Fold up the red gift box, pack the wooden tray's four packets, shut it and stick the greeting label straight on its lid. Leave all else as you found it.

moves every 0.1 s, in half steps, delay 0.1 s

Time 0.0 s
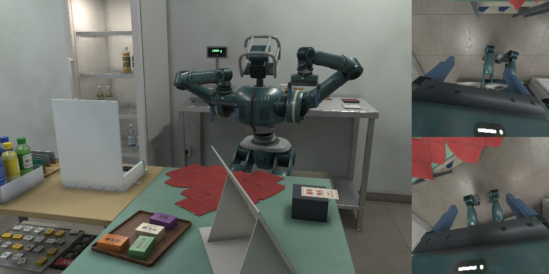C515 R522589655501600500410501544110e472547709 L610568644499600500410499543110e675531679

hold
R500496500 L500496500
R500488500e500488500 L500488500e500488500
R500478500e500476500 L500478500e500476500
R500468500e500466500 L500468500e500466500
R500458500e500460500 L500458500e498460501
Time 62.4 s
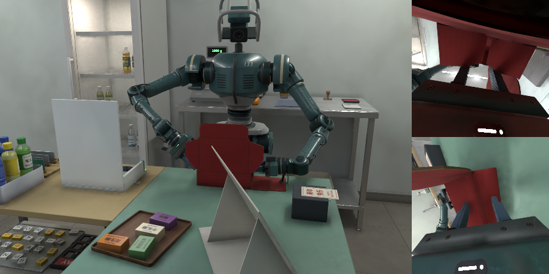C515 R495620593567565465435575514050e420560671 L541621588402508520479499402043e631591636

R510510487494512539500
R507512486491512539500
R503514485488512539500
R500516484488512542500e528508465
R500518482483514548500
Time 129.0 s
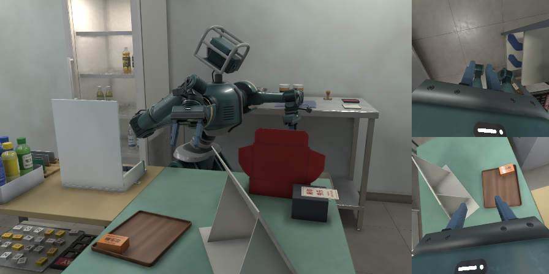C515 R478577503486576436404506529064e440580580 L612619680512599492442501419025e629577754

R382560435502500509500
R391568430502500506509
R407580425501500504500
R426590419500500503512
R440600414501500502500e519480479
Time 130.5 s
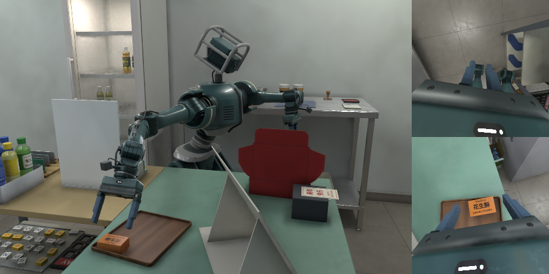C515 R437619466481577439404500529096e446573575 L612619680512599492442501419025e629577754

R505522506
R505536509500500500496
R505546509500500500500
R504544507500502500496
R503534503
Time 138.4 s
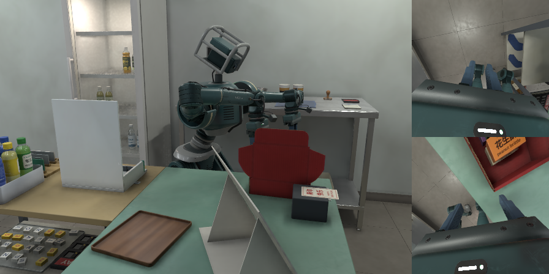C515 R558609602511599492442500419082e489545567 L612619680512599492442501419025e629577754

hold
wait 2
R502502499
R504502499
hold
hold
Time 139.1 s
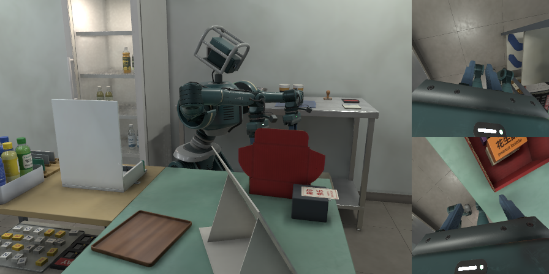C515 R559610602511599492442500419082e489546567 L612619680512599492442501419025e629577754

hold
R500498500 L500498500
R500488500e500488500 L500488500e500488500
R500474500e500474500 L500474500e500474500
R500462500e500464500 L500462500e500462500
R500452500e497458500 L500452500e502458499
R500452500e498456501 L500452500e502456499
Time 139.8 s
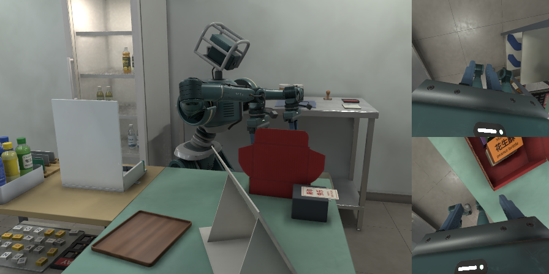C515 R559603602511599492442500419082e489538567 L612612680512599492442501419025e629570754

R500458500e498460501 L500458500e500460500
R500466500e500466500 L500466500e500466500
R500468500e500468500 L500468500e500468500
R500470500e499468498 L500468500e500468500
R500470500e499466498 L500468500e500468500
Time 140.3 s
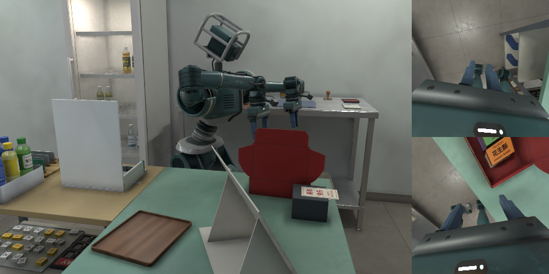C515 R559593602511599492442500419082e489530568 L612602680512599492442501419025e629561754

R500468500e499466498 L500468500e500466500
R500466500e499466498 L500466500e500466500
R500464500e499464498 L500466500e500464500
R500462500e500462500 L500462500e500462500
R500466500e500464500 L500466500e500464500
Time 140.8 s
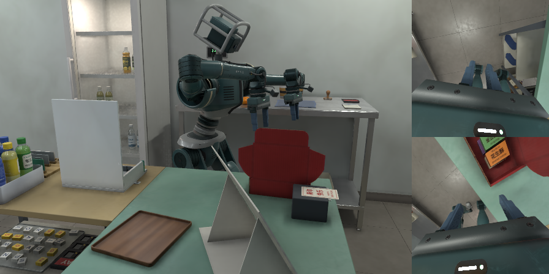C515 R559583602511599492442500419082e489520567 L612592680512599492442501419025e629552754

R500476500e502468499 L500476500e498470501
R500490500e502482499 L500490500e496482501
hold
hold
hold
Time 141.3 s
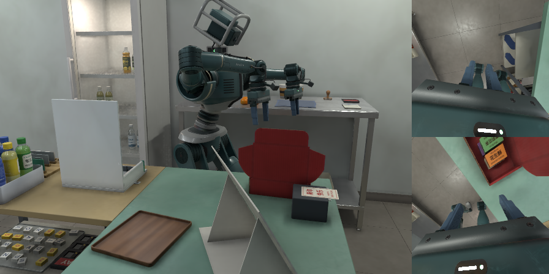C515 R559578602511599492442500419082e490514567 L612587680512599492442501419025e629545754

hold
hold
B501502496
B503505490
B505509482
B507512475
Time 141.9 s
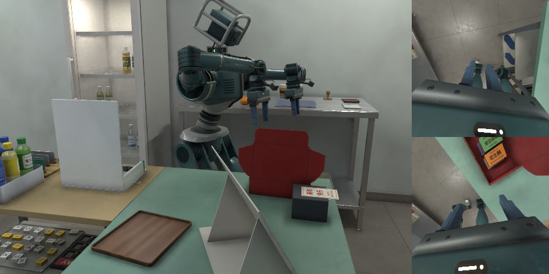C515 R558578601511599492440500420082e488514569 L613587678512599492440501420025e633545752

B509515469
B512519462
B514522456
B515524450
B516526444
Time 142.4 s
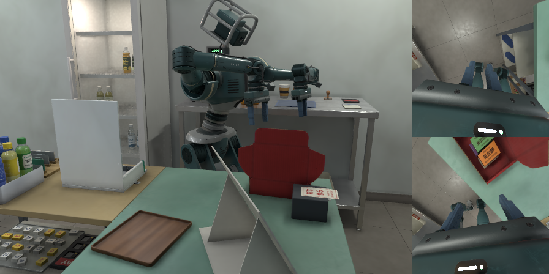C515 R556578600510599490430500429082e481514578 L621587668511599490429501429025e653545736

B518529439
B520531436
B521532432
B522534429
B523535426
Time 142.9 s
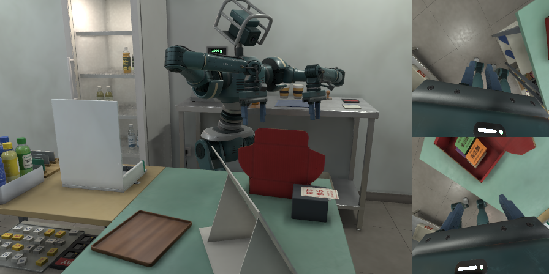C515 R551578598508599488416500446082e474514592 L630587651508599488416501446025e673545713

B524536424
B524536423
B524536423
B524536424
B524536425
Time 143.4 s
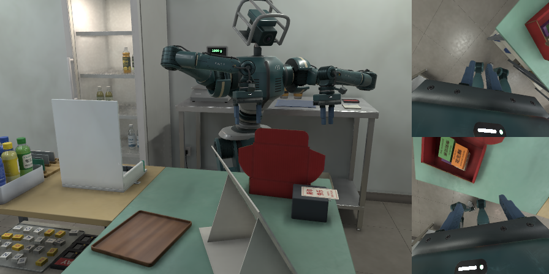C515 R544578597504599486404500473082e468514614 L635587625504599487404501473025e695545672

B523535426
B522534428
B521533431
B520531435
B519529439
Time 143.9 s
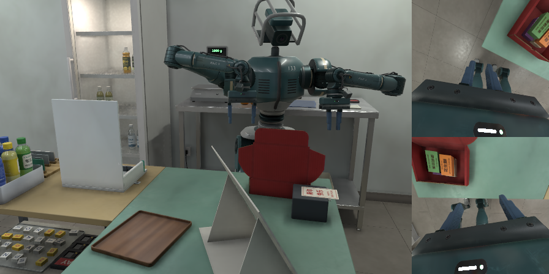C515 R538578599500599486400500501082e470514636 L633587600500599486400501501025e703545628

B517527444
B515524450
B514521455
B512519461
B509516468
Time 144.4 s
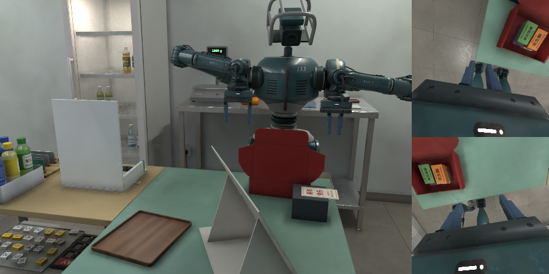C515 R533578601497599486402500522082e475514651 L626587582497599486402501522025e701545595

B507512475
B505509481
B503506488
hold
hold
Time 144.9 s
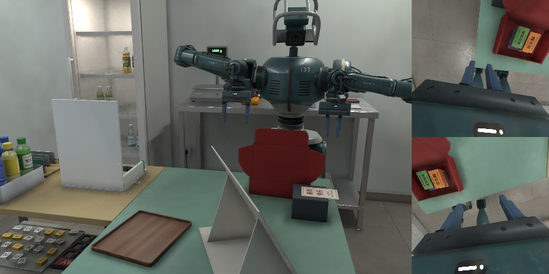C515 R532578602496599487405500531082e478514657 L622587575496599486405501531025e698545581

hold
hold
hold
R505508493502508490496 L496502480501488507503
R508516485505518478500 L492506457500476516508
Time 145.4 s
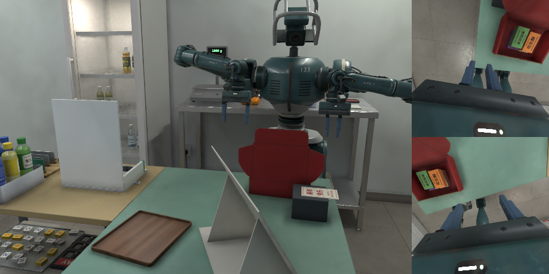C515 R532578602496599487405500530082e478514657 L623587575496599486405501531025e698545581

R513526478509528464496 L487510432500466524500
R518530472511536454500 L481512416498466531500
R518534469511538451496 L480506418493498529500
R518534469510538450500 L480500430488536523503
R519534470510538450496 L481498450483556517500
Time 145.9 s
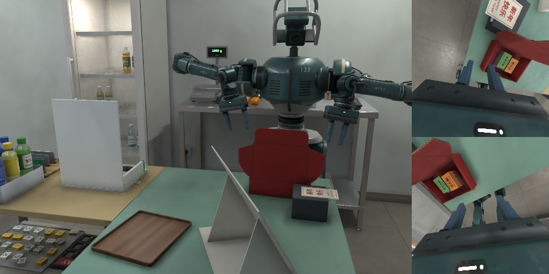C515 R535585595527596492422527556070e475523658 L618589557477596483403479512033e703549584

R518532469510538450500e491540511 L486496465482560510500
R518530469512538450496 L488496474482562507500
R517526467514538449500 L486494478483562504500e497496497
R514514461517534449496 L487494479481562503500
R509500455518530448500 L489494481481562503500
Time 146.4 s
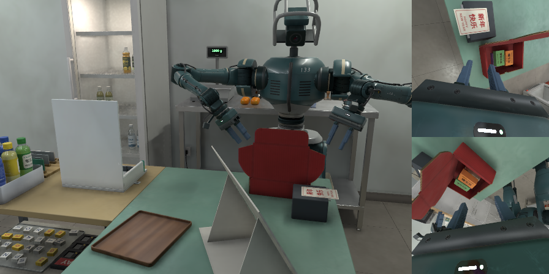C515 R540593586566574484467547582062e472536660 L614589547458590488428475565036e704550585

R505484451523526446496 L490496482484562503500
R501468446525522447500e510560478 L490496482484562503500
R497458442527518445496e517568470 L490494482483562501500
R496456443530516446500e521568472 L490494482483562501500
R497454442530516446496e527572469 L490496482483562501500
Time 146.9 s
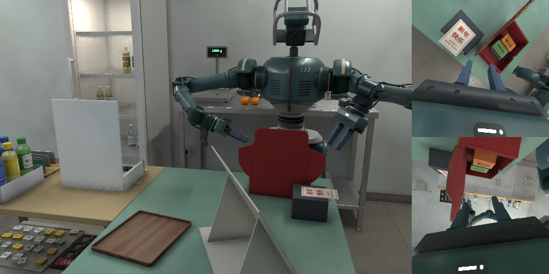C515 R540588572590537478509532594050e475551655 L611587541452588502478486597036e699551582

R496458443528516447500e529568472 L491496484483560501500
R495466454522514458496e524550479 L491496487486548502500
R498474467514510470500e519540489 L492496491490534503500
R499486483507506484496e512524495 L497498497494520502500
R500496494503502495500
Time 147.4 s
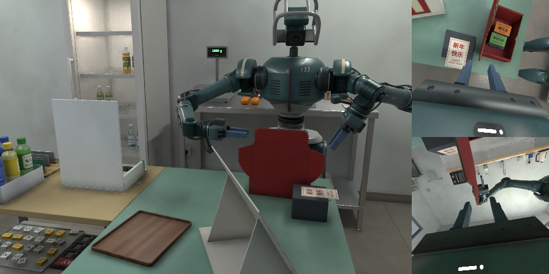C515 R539578559596502471529502596042e481567648 L609586538453587514527499596036e691552577

hold
hold
hold
hold
R500500503500500500497
hold
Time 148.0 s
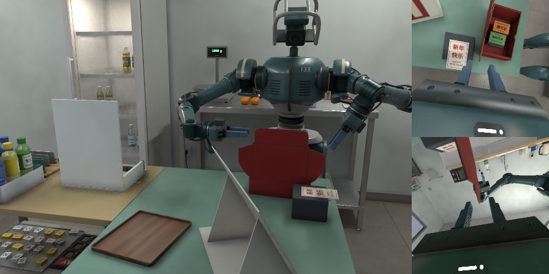C515 R539577558596500470530500596038e482567648 L609586538453587515530500595036e691552577

hold
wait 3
R510500494500500500497 L491516505502500499497
R522500486503500500494e511512488 L481534511502498499494
R538500480503500500494e520524483 L469552516502498499500
R550500478502502499494e526530481 L466560519503500500500
